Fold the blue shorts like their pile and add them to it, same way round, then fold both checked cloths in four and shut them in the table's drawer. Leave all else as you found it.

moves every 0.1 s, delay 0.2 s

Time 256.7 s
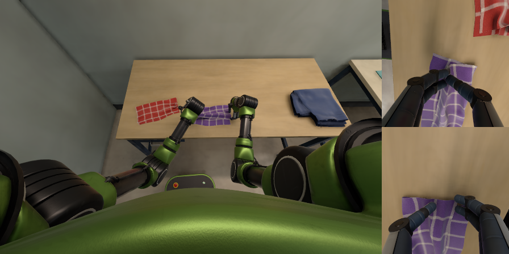C564 R568699372501600499526498404034t500474645i512525647m488525646e557651270 L501692365500600505487495599000t500509644i512498646m488497646e460647270

R501495492
R500498496
hold
hold
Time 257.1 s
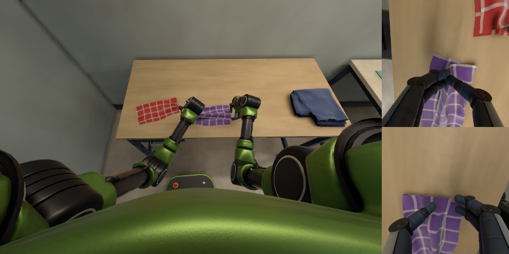C564 R568696369501600499526498404034t500474645i512525647m488525646e557652268 L501692365500600505487495599000t500509644i512498646m488497646e460647270

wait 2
R500499497499500500500
R500500494497501500500
R500501490494502499500
R500503488491503498500
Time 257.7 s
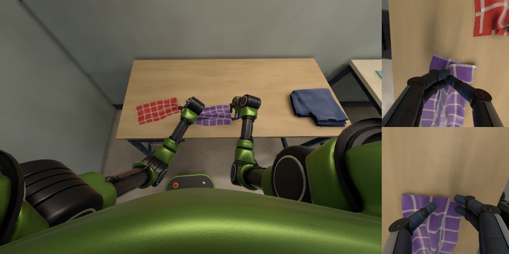C564 R569696369501600498526498404034t500474645i512525647m488525646e557651269 L501692365500600505487495599000t500509644i512498646m488497646e460647270

R499503487490503498500
R500504488489503498500
R500505490489503498500
R500506493490503498500
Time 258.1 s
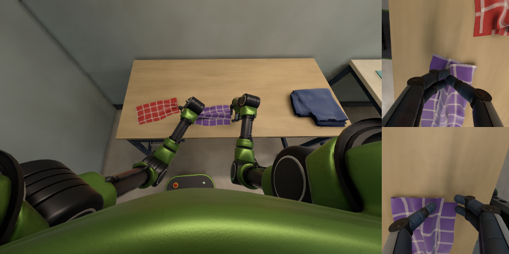C564 R569697365502599488523487404034t500474645i512525647m488525646e557651270 L501692365500600505487495599000t500509644i512498646m488497646e460647270

R499509495
R499511496497501499500
R499510497
R499508498
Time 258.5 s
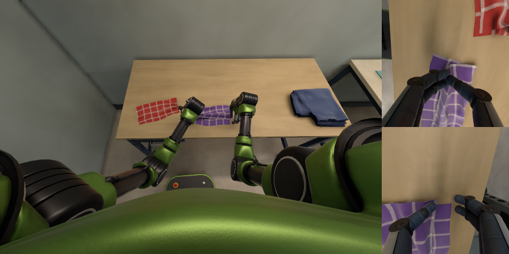C564 R569700362504597477520477405034t500474645i512525647m488525646e557651273 L501692365500600505487495599000t500509644i512498646m488497646e460647270

hold
hold
Rt500499501
hold
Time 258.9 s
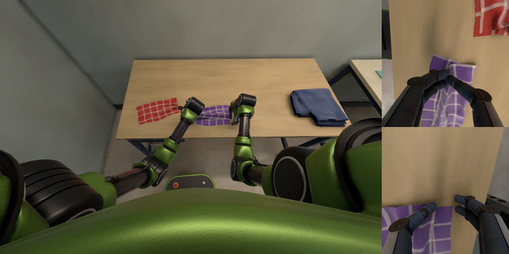C564 R569703362504597477520477405033t500475645i512525647m488525646e557651273 L501692365500600505487495599000t500509644i512498646m488497646e460647270

Rt500498501
hold
Rt500497501
hold
R500501496
R500502493t500496501
R500502488
R500502485
R501502483
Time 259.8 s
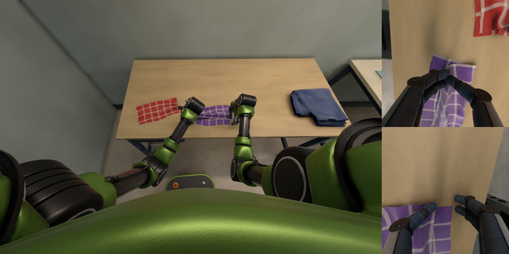C564 R569702361504597478520477405034t500473646i512525647m488525646e557651271 L501692365500600505487495599000t500509644i512498646m488497646e460647270

R501502483
R501502483t500499500
R500502484
R500502486t500500501
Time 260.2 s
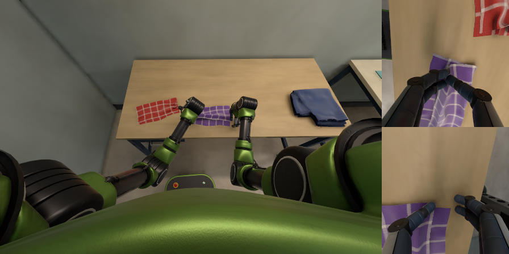C564 R570702357504597478519477405036t500472646i512525647m488525646e557652267 L501692365500600505487495599000t500509644i512498646m488497646e460647270

R500502489t500501500
R501502492
hold
hold
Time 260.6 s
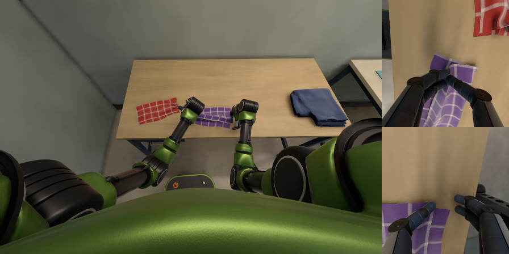C564 R570702353504597478519477405035t500473646i512525647m488525646e556652264 L501692365500600505487495599000t500509644i512498646m488497646e460647270

hold
L499502499499501500500
L499504499497502500500
Rt500499501 L499507500494504500500
L499509500491506500500
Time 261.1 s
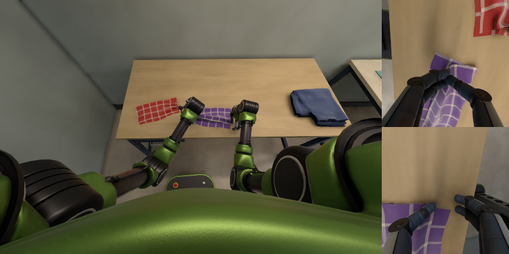C564 R570702352504597478520477405034t500474645i512525647m488525646e556652263 L501693365500600505488495599000t500509644i512498646m488497646e460647271

L499511500490507499500
L498513500490507499500
L498513500494508499500
Rt500499501 L497514500497508500500
